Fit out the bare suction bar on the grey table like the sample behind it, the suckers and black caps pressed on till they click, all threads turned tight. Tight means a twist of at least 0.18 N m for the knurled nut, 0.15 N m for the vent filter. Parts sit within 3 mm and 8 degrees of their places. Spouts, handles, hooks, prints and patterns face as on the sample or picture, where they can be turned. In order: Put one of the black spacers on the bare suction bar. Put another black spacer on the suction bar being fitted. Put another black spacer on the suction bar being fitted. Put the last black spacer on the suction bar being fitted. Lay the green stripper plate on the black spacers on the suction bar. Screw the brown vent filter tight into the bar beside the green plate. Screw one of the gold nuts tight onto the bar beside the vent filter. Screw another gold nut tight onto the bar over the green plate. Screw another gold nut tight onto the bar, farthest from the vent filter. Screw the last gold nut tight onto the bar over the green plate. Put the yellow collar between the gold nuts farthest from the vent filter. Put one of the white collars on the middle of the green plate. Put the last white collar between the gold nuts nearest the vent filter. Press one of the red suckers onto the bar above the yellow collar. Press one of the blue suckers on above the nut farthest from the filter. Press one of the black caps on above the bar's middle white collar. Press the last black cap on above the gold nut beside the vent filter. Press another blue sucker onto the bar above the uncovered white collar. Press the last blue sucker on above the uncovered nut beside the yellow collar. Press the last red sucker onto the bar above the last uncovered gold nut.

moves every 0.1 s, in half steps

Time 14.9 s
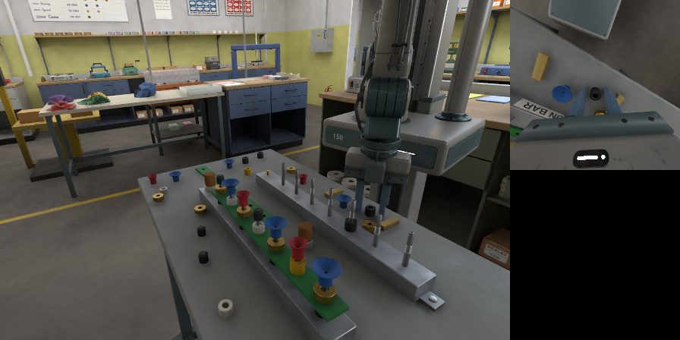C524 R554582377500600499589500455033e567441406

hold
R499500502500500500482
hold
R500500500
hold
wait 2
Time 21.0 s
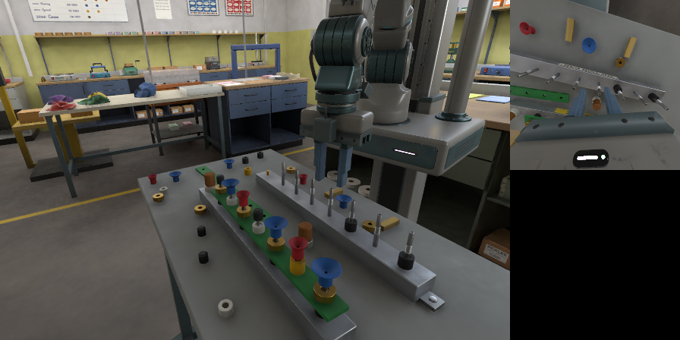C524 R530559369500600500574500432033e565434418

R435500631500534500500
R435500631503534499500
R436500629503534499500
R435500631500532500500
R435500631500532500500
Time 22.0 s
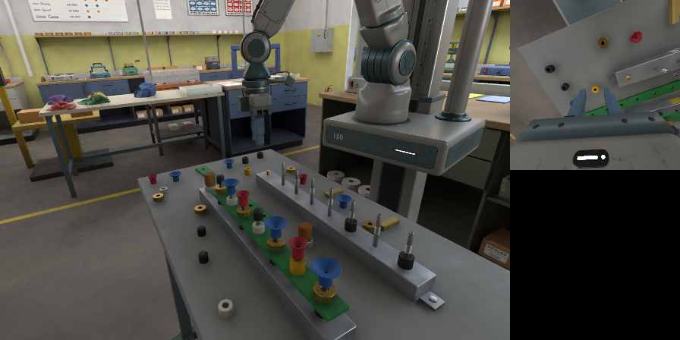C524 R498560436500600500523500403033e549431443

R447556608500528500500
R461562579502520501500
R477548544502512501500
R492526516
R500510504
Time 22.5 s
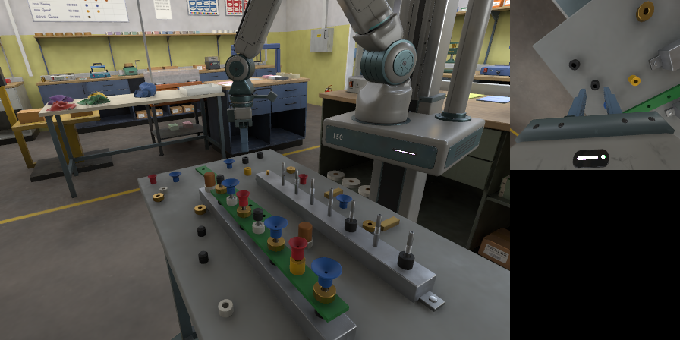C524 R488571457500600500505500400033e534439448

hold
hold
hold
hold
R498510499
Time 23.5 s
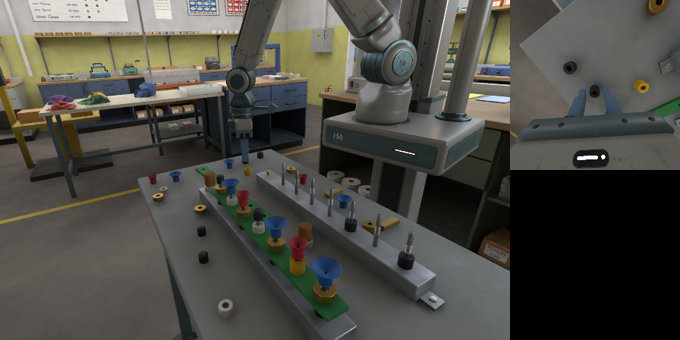C524 R488579456500600500506500400033e529444448

R500518500
R502508501
hold
hold
R500500500498500499482
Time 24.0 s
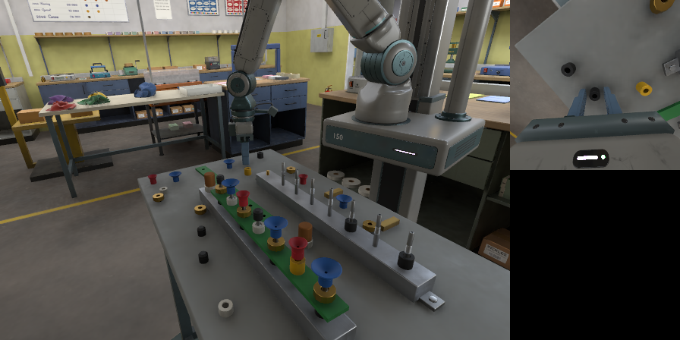C524 R488582456500600500506500400033e527445448

hold
R500500500500500500500
hold
hold
hold
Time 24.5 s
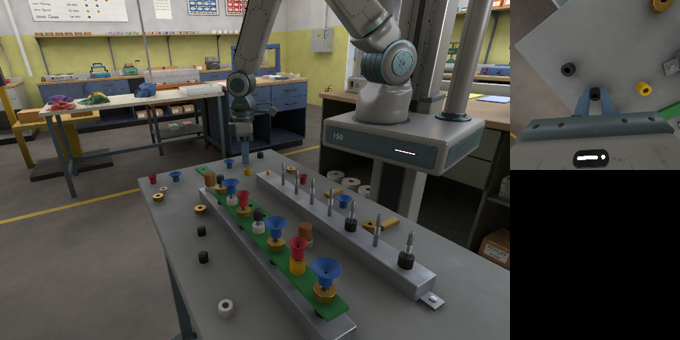C524 R488582456500600500506500400019e527445448

R504482493
R509460478
R524424445500498500500
R539400412
R552390383500498500500
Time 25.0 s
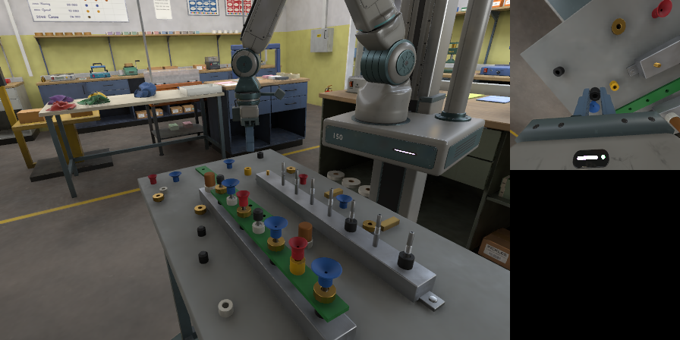C524 R492568446500600499506499400019e540436443

R557400372500498500500
R559434368501496498500
R560470367
R559492364500496500500
R560498367
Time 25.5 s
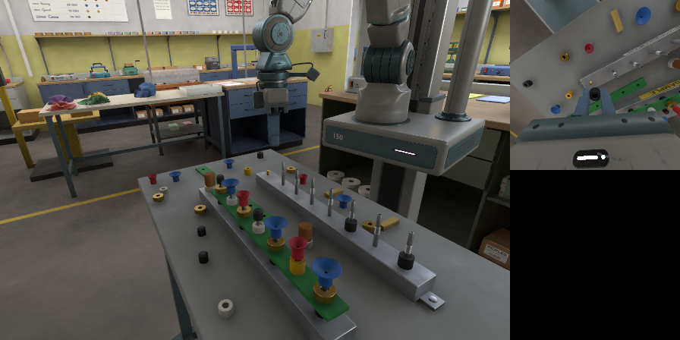C524 R509554409500600500509500400019e561429433

R560500367498498499500
R559502368498498499500
R553502379
R545500399498498499500
R529502436498498499500
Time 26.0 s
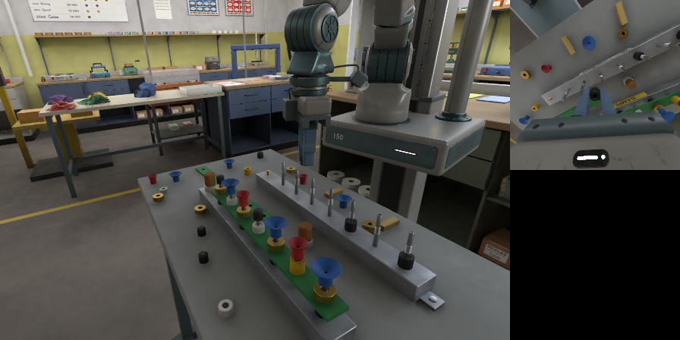C524 R522554380500600500511500401019e568432420

R513506471
R504506493
hold
hold
R500500500
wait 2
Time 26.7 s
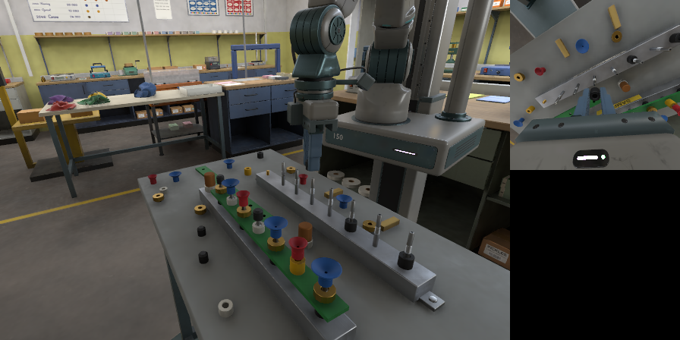C524 R523555377500600500511500401019e568433418

R504506502
R505512503
R506518501
R504520500
R504520502
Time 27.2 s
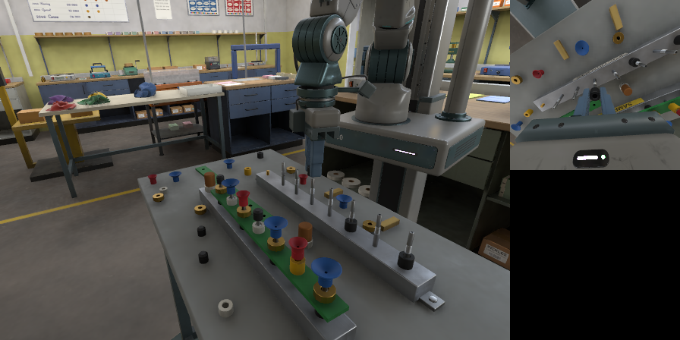C524 R524558378500600500511500401019e567434417

R502520501
R500520500
R500522500
R500526500
R500532500
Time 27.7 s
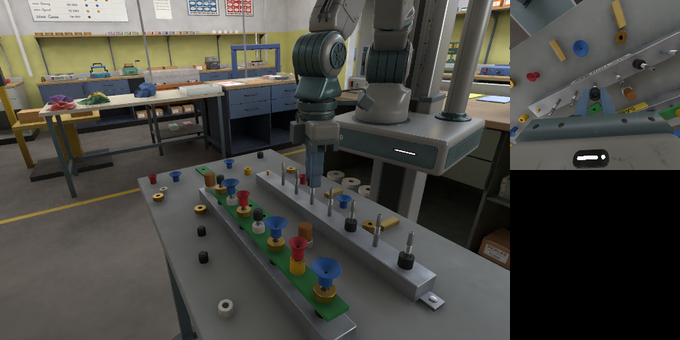C524 R524564378500600500511500401019e565436414

R500534500
R500534500
R502534501
R500534500
R500526500
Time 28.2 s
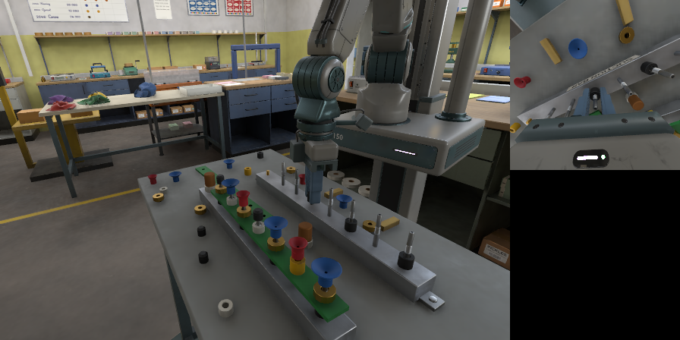C524 R524573378500600500511500401019e561441409

R500514500
R500506500
hold
hold
R500502500500500500510
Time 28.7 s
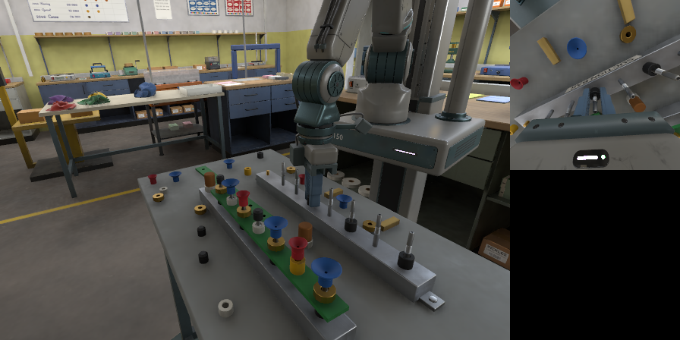C524 R524574378500600500511500401024e560442408

hold
hold
hold
R499490502
R500474500
R500448500
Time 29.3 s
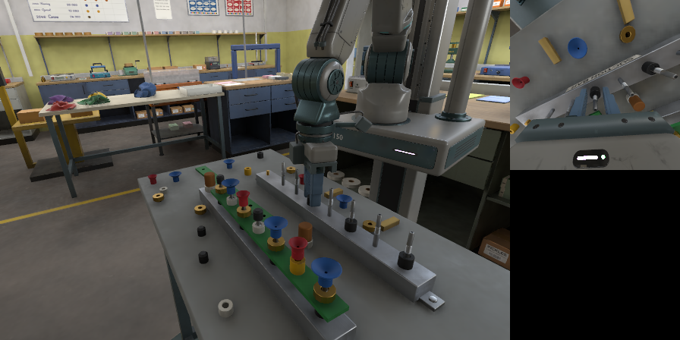C524 R524573378500600500511500401029e561441409

R499424502
R494426517
R488454541500502500500
R479482575500504500504
R469496608500506500500
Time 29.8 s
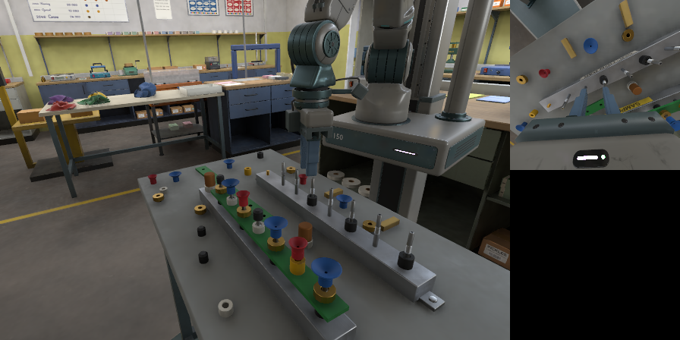C524 R522559385500600499510499400033e566433420

R464498630500506500500
R462500640502506501500
R462500640502506501500
R460500639503506499500
R460500639501506498500
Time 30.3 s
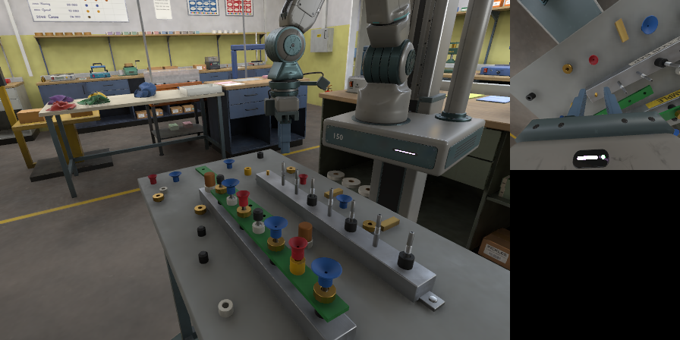C524 R513559420500600500504500400033e560428435

R462500640500506500500
R462504640500508500500
R462512640502508501500
R462532631502506501500
R467556616502504501500
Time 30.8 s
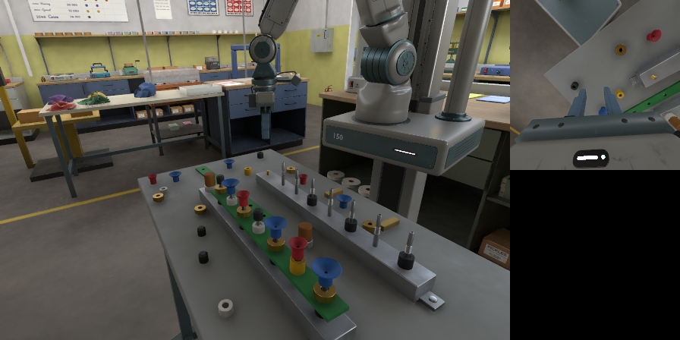C524 R504561452500600499499499400033e550429449

R478562586500504500500
R489550548
R495526518e472518501
R498510504502500501500e489508490
Re499502493
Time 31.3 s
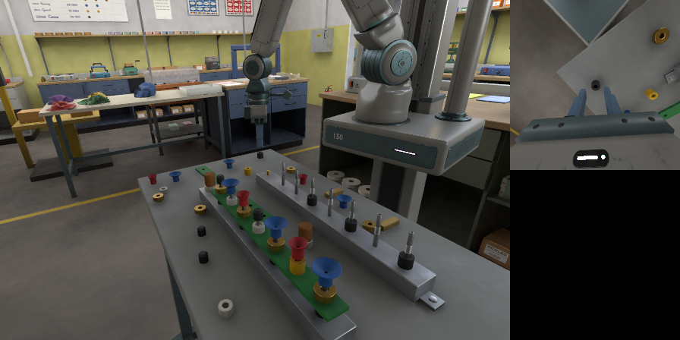C524 R500572467500600499497499400033e538436454

hold
hold
R501500498
hold
hold
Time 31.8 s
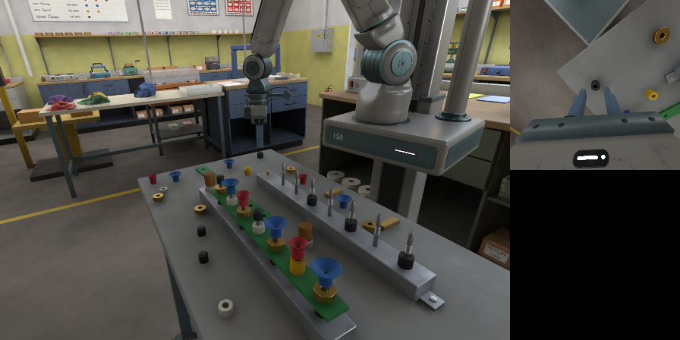C524 R500572467500600500497500400033e538436454

R501510498
R501520498
R499530497
R499536497
R500534500
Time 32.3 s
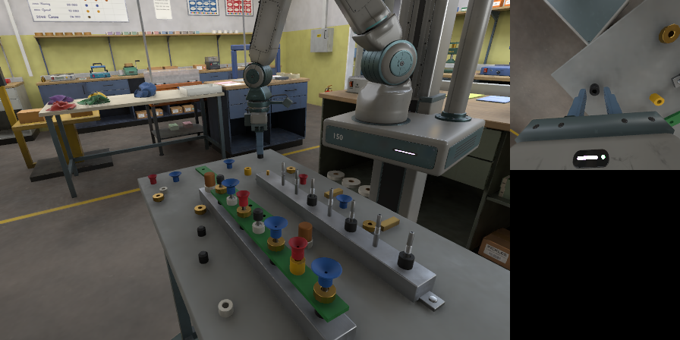C524 R500578466500600500497500400033e533439455

R500530500
R500518500
R501508498
hold
hold
R500500500500500500482
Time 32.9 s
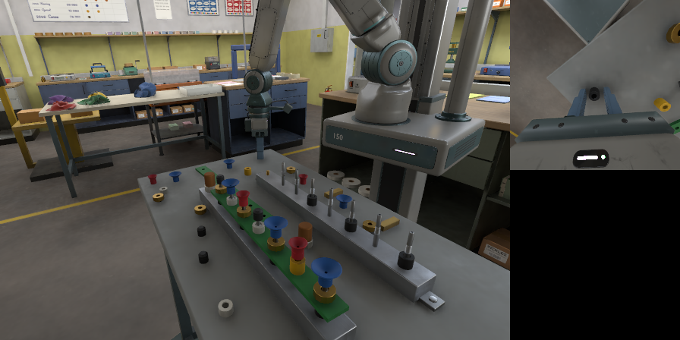C524 R500582466500600500497500400033e530441456

hold
hold
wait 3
R500484496
R502464483
R508428450
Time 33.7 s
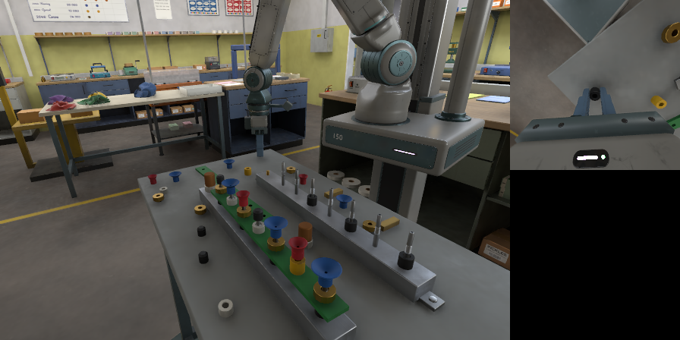C524 R500580466500600500497500400019e533439454

R514402417
R518390386
R523400368
R523430359
R521464358
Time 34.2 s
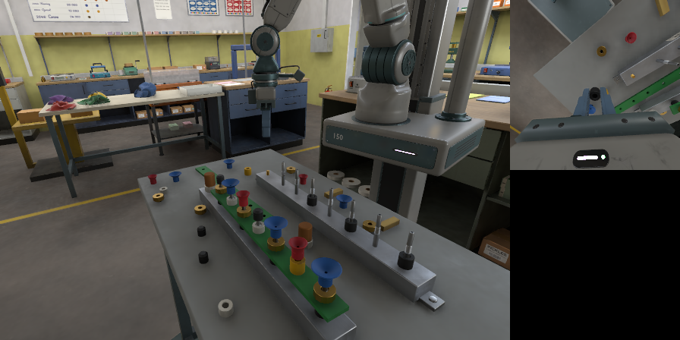C524 R505555437500600500497500400019e558427441

R521490358
R522498361498502499500
R521500376
R519500397
R512504434
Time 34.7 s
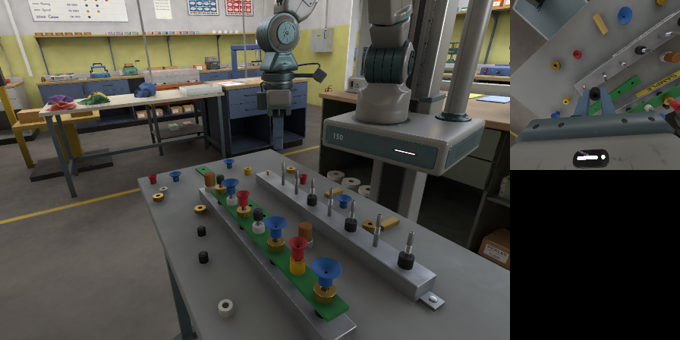C524 R509554407500600500496500400019e563430429

R505508469
R500506491
hold
hold
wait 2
R504506502
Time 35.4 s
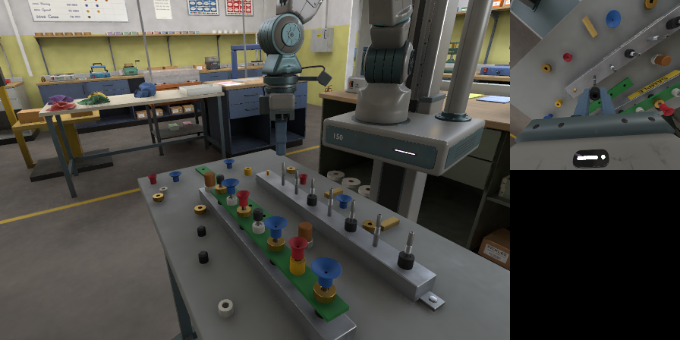C524 R510555401500600499496499400019e563431426

R506512501
R509518500
R504520500
R504520502
R502518501
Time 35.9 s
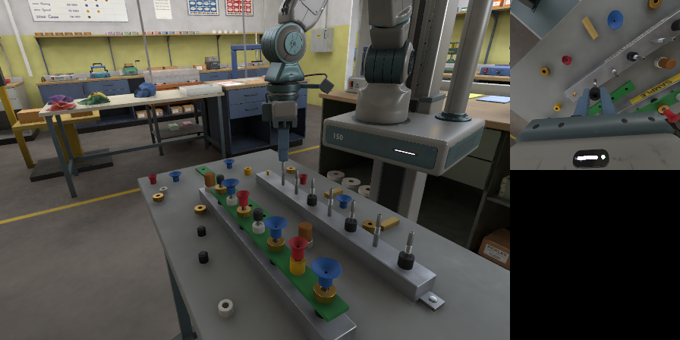C524 R512558401500600500496500400019e561432425

R500518500
R500520500
R500528500
R500532500
R500534500
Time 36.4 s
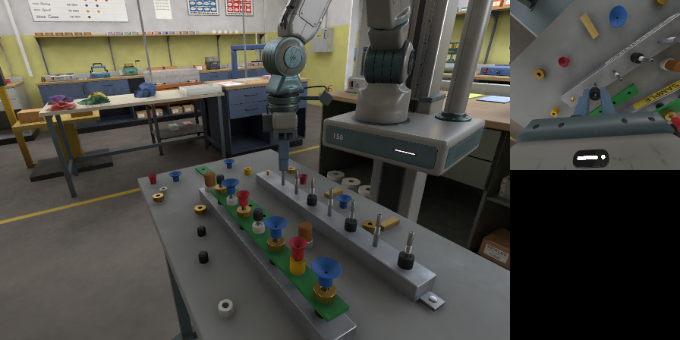C524 R512565401500600500496500400019e558435422

R500534500
R500534500
R500534500
R500524500
R500516500
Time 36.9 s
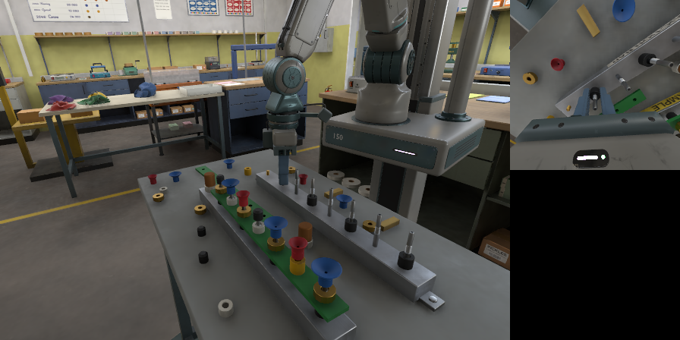C524 R512573401500600500496500400019e553439418

R500506500
hold
hold
R500500500500500500511
hold
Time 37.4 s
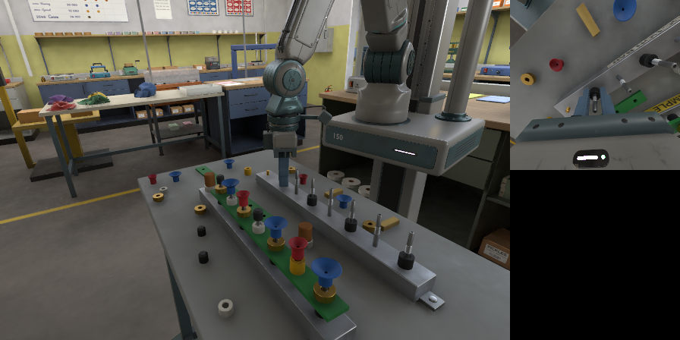C524 R512574400500600500496500400030e552440418

hold
hold
R500492500
R500476500
R496470503500504500500
R491476504500508500500
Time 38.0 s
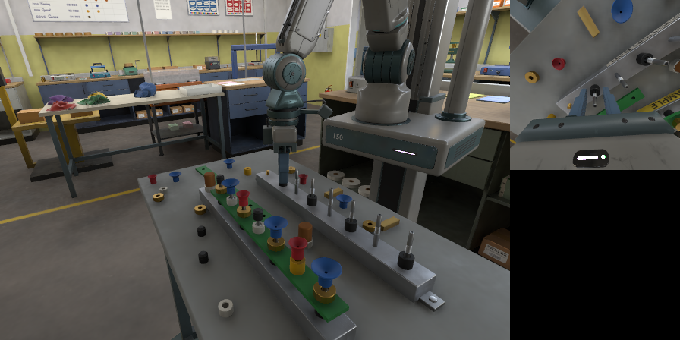C524 R511570401500600499495499400030e554438419

R467488512500526500515
R434496524500552500500
R400500536500576500500
R380502546500592500500
R380502546500594500500
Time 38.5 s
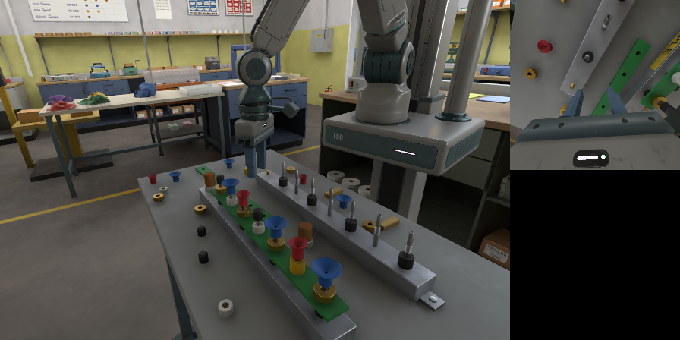C524 R493569407500600500448500414045e548442418

R393504542500584500500
R423510528500560500500
R459520515500532500500
R484520505500512500500
hold
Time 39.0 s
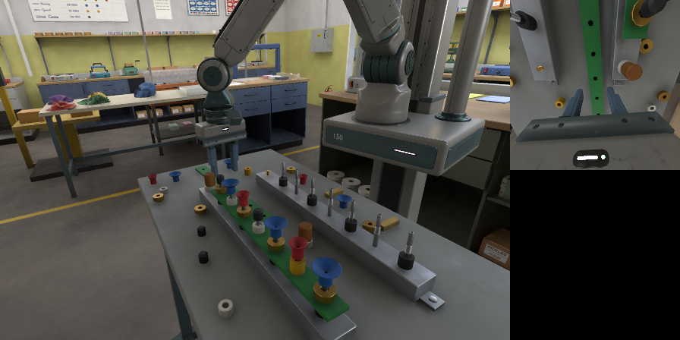C524 R476572414501600499416501446045e538451415

hold
hold
hold
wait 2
R500510500
R500520500
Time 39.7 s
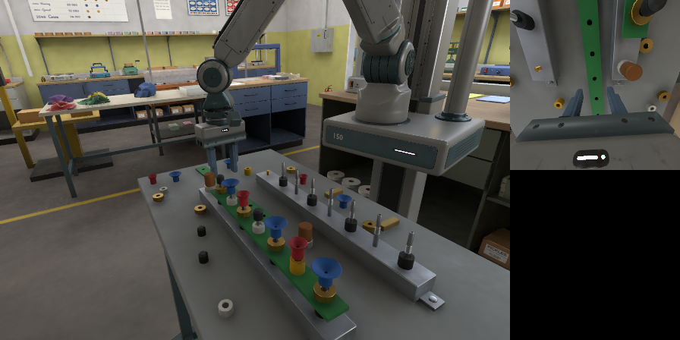C524 R476573414501600499416500446045e538452415

R498532499
R498536499
R501534498
R501528498
R500518500
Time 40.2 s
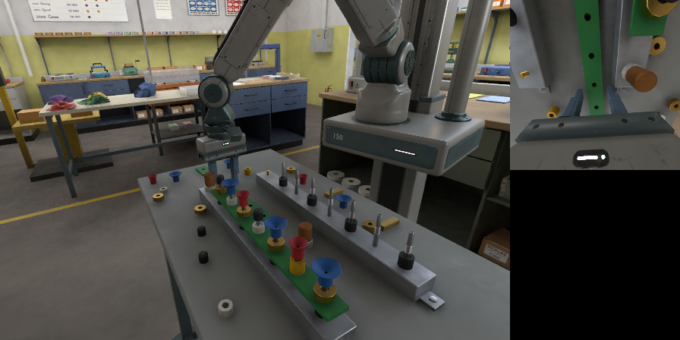C524 R476581413501600499416500446045e534456413

hold
R500502500
hold
R500500500500500500478
hold
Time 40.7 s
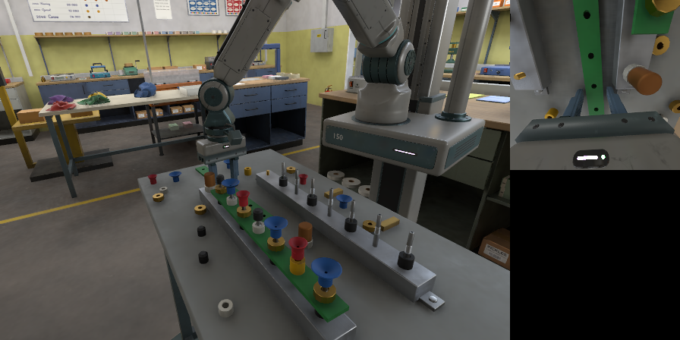C524 R476582413501600499416500446043e533457413

hold
hold
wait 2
R504484497
R509462491
R530426468499502502500
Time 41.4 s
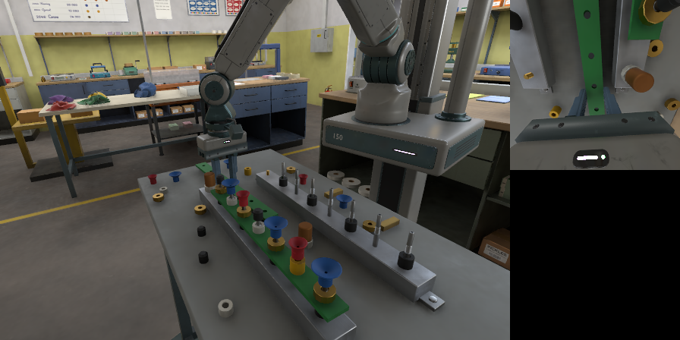C524 R477579413501600499416500446031e535455413

R554400443
R581392418500504500500
R594406405
R600440398501504498500
R600474398501504498500
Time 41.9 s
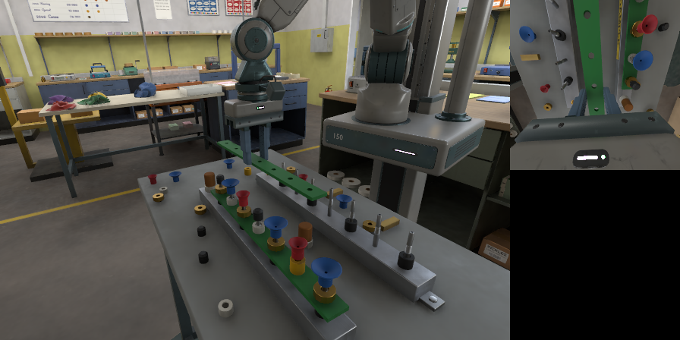C524 R499556390500600499414500449031e560440411

R600494398500506500500
R597498399
R589500411500504500500
R572500425
R545500451
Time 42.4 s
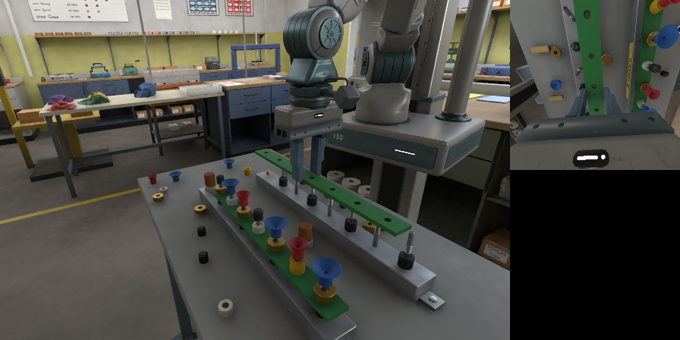C524 R520556368500600500412500452031e576440404

R521498477
R505500494
hold
hold
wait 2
R504500502
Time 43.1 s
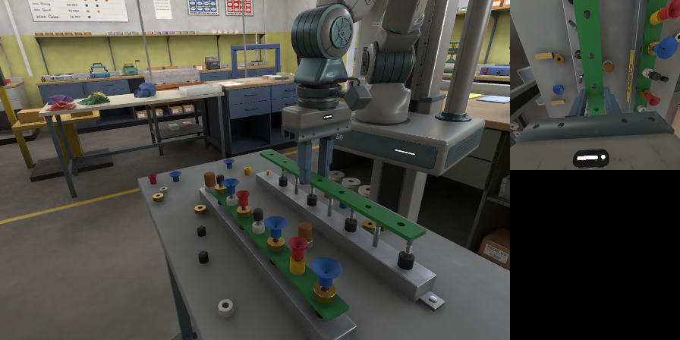C524 R522556366500600500412500452031e577441404

R507502504
R511502505
R511502505
R511502505
R511502505
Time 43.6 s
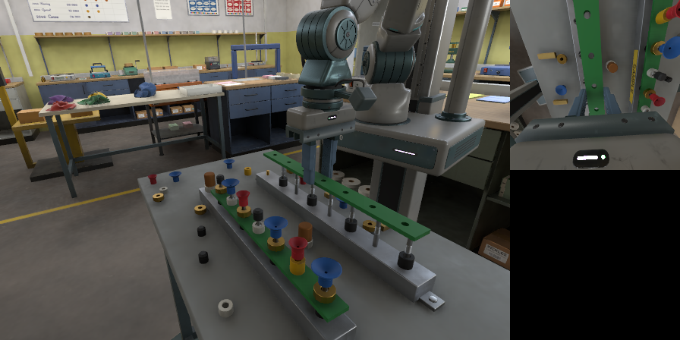C524 R524556367500600500412500452031e578440404

R511502505
R511502505
R511502505
R511504505498502499500
R510504507
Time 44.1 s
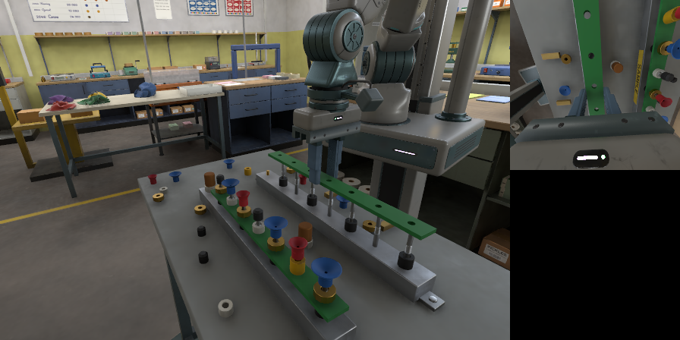C524 R527557368500600499412500452031e580439405

R508504506
R507504504
R505506503
R504508502
R502508501
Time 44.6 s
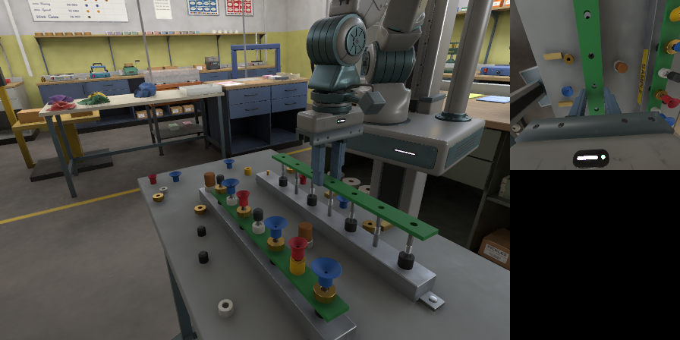C524 R528559369501600499412500453031e580439405

R500508500
R500508500
R500510500
R500510500
R499510502
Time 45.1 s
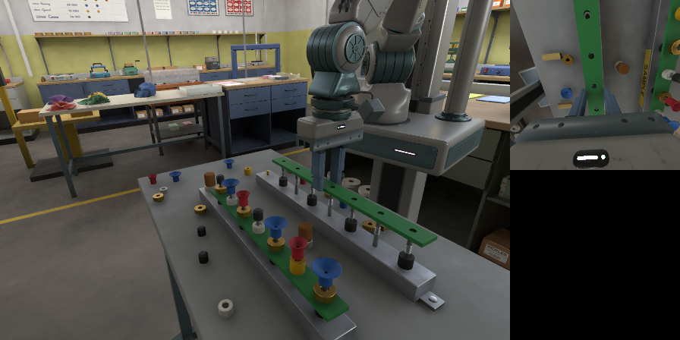C524 R528561369501600499412500453031e579440404

R499510502
R500510500
R501510498
R500508500
hold
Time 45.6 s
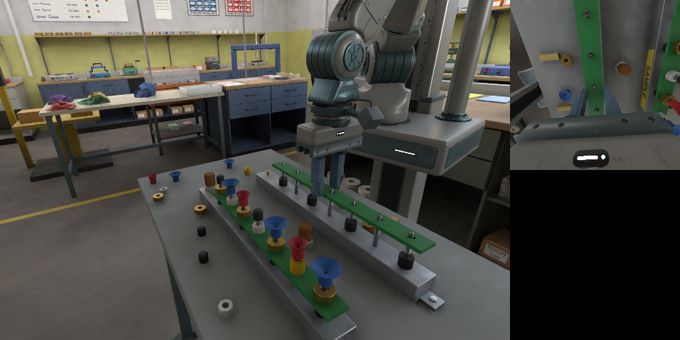C524 R528564369501600499412500453031e578441403

hold
hold
R500500500
R500504500
R499508502
R499510502
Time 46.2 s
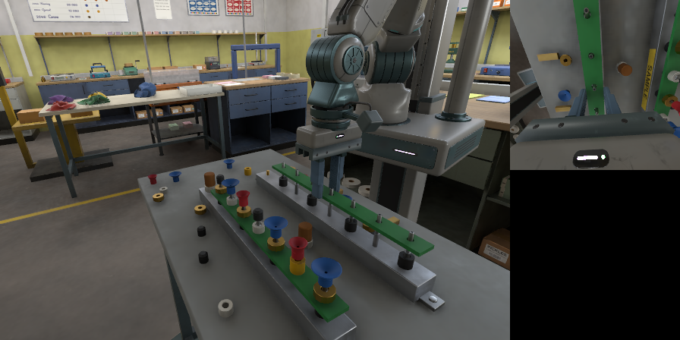C524 R528565369501600499412500453031e578442402

R499510502
R500510500
R500510500
R500510500
R499512502
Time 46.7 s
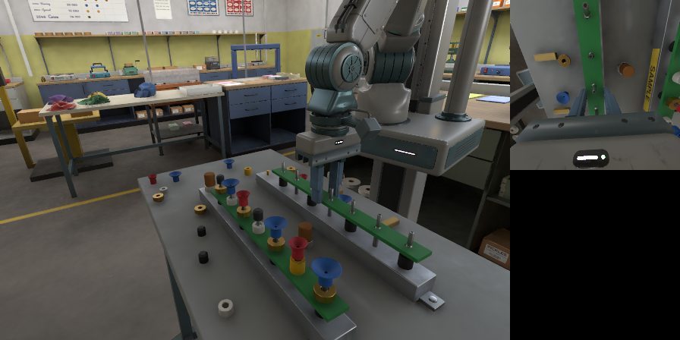C524 R528568370501600499412500453031e577443401

R500512500
R500510500
R500512500
R500500500
hold
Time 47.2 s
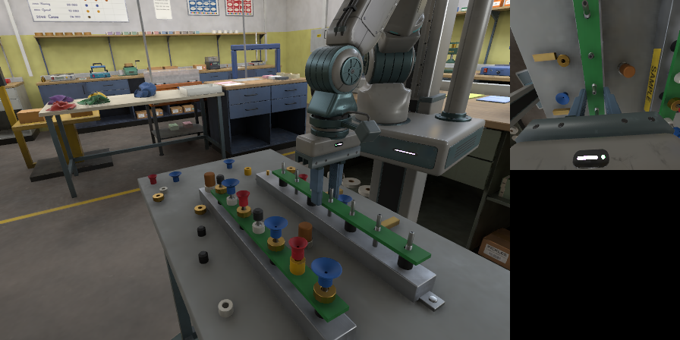C524 R528569369501600499412500453031e576443401

hold
hold
hold
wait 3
R500498500502500501500
R500500500
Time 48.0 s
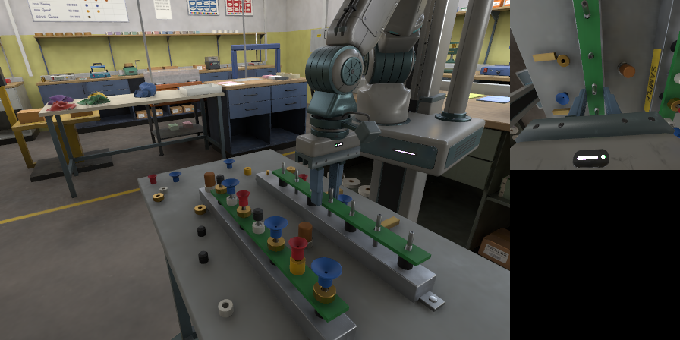C524 R528569369500600500412500453031e576443400

R500506500
R500510500
R500510500
R500506500
hold
hold
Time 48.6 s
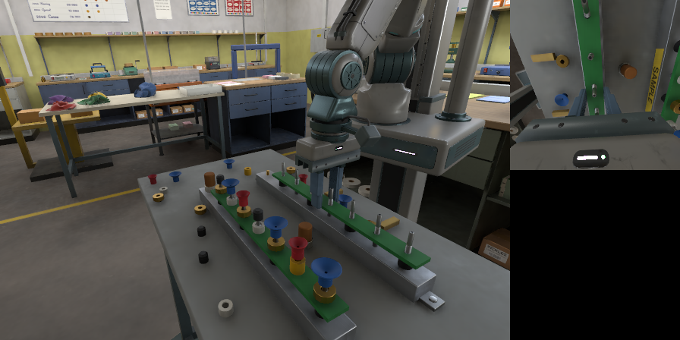C524 R528570369501600500412500453031e576444400

R500500500500500500500
hold
hold
hold
R500500500500500500513
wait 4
